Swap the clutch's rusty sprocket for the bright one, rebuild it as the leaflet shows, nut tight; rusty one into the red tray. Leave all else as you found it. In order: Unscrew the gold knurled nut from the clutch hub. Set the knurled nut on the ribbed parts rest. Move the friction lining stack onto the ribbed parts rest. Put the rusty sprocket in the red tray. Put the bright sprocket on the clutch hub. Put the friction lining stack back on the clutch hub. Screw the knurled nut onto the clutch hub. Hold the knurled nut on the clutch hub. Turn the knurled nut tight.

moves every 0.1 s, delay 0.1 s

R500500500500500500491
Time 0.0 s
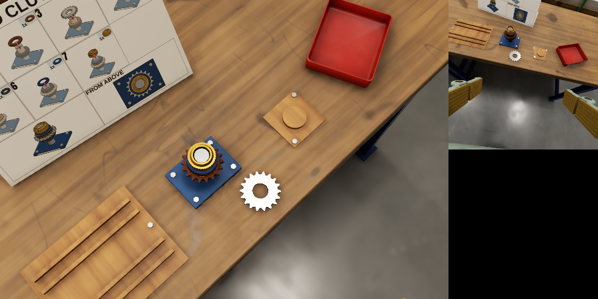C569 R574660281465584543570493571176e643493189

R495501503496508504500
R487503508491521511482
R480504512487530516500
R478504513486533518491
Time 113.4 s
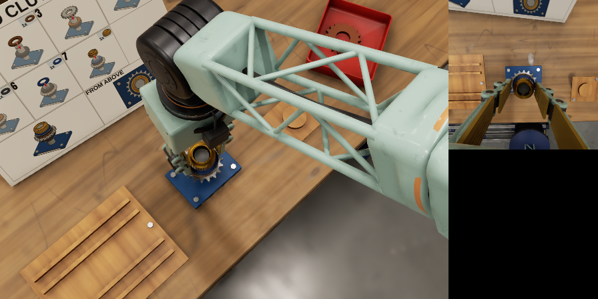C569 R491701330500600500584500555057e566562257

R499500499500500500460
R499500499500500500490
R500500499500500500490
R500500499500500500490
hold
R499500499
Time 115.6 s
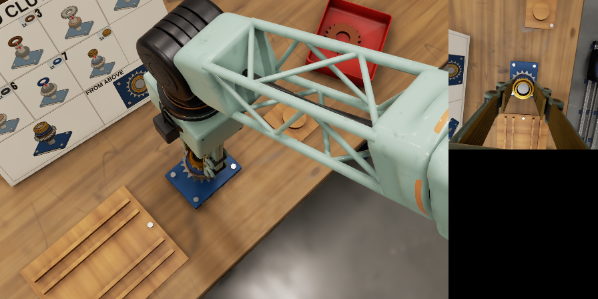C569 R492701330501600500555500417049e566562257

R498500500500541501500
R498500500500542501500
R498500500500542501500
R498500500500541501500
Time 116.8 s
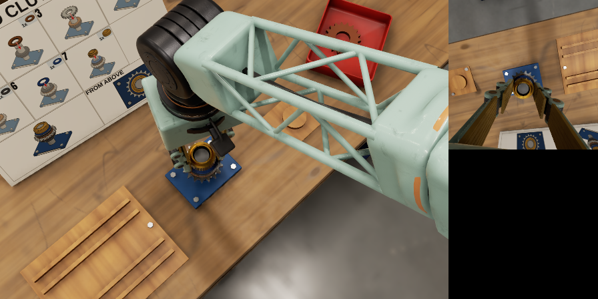C569 R492701330500600499404500470049e566562257

R498500501501541500500
R499500501500541500500
R499500501500541500500
R499500501500541500500
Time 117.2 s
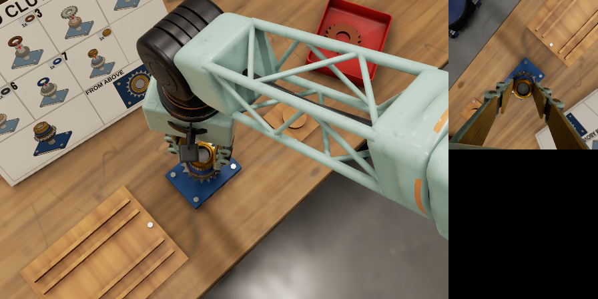C569 R491701330500600500405500531049e566562257

R499500500500542500500
R499500500500542500500
R499500500500541500500
R499500501500540500500
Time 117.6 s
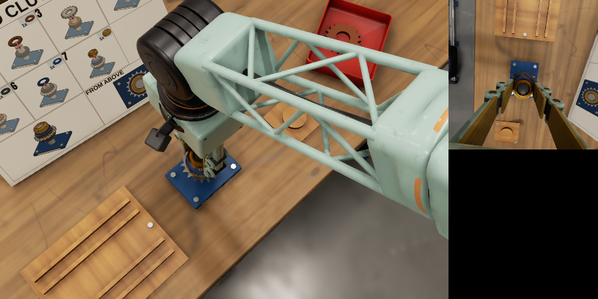C569 R491701330500600500435500576049e566562257

R500500500500541500500
R500500500500541500500
R500500500500541500500
R500500500500540500500
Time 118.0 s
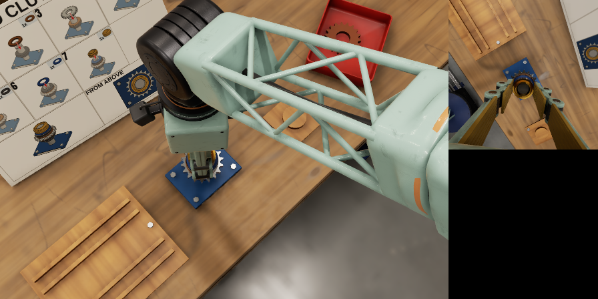C569 R491701330500600500499500600049e566562257

R500500500500540500500
R500500500500535500510
R500500500500520500508
R500500499500506500500
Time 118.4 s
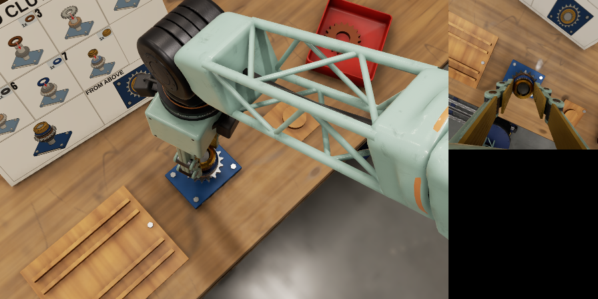C569 R491701330500600500551500586050e566562257

hold
R500500500500495500500
R500500501500479500500
R500500500500465500500
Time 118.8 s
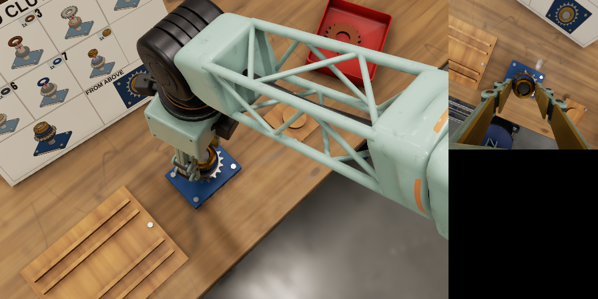C569 R491701330500600500547500588057e566562257

R500500500500460500500
R500500500500459500500
R500500500500459500500
R500500500500459500500
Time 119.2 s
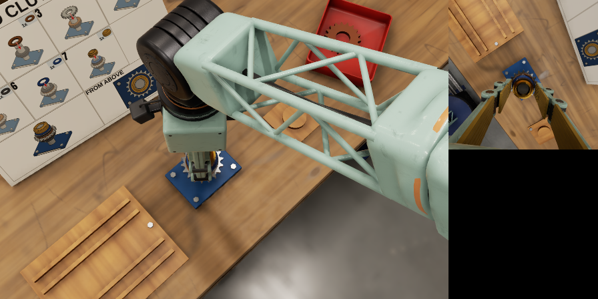C569 R491701330500600500496500600057e566562257

R500500500500459500500
R500500500500460500500
R500500500500460500500
R500500500500459500500
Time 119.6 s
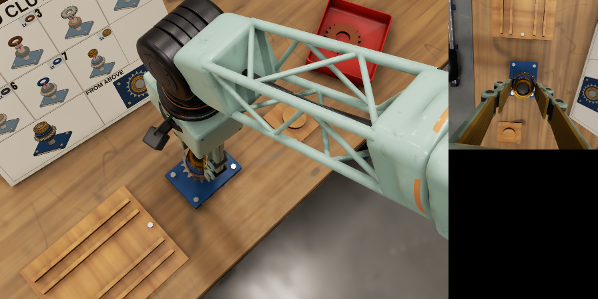C569 R491701330500600500433500574057e566562257

R500500500500459500500
R500500500500460500500
R500500500500460500500
R500500500500460500500
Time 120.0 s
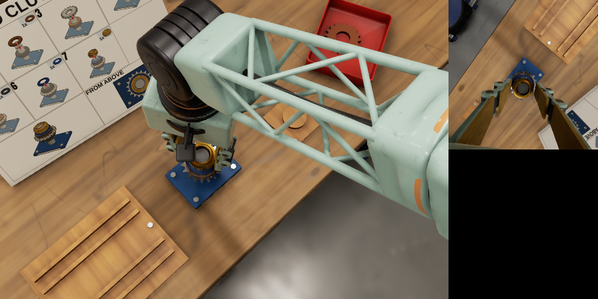C569 R491701330500600500402500521057e566562257

R500500500500459500500
R500500500500459500500
R500500500500460500500
R500500500500460500500
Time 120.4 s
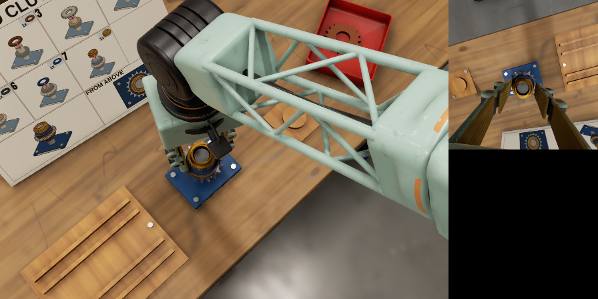C569 R491701330500600500408500461057e566562257

R500500500500460500500
R500500500500459500500
R500500500500459500500
R500500500500460500500
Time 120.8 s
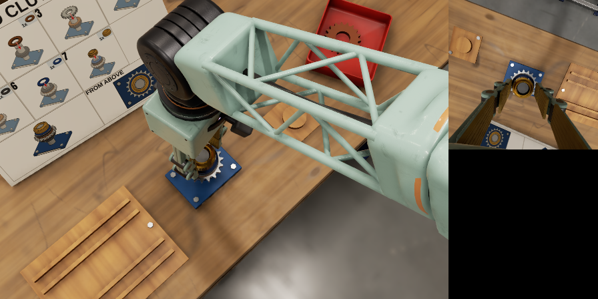C569 R491701330500600500448500415057e566562257

R500500500500460500500
R500500500500460500500
R500500500500459500500
R500500500500459500500
